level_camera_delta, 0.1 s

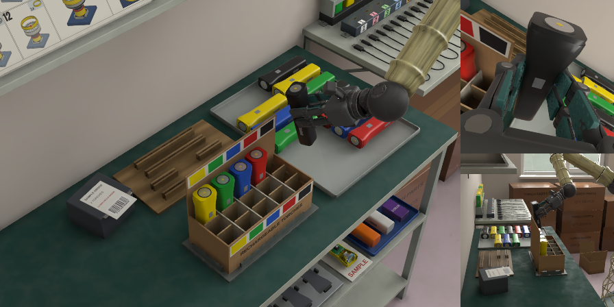R 169 1070 1269, -68 53 50, 53 -12 84, 39. Base. Camera 2108, -1 69 72, 100 1 0

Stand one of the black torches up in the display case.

R463511468500515522494 B500500500
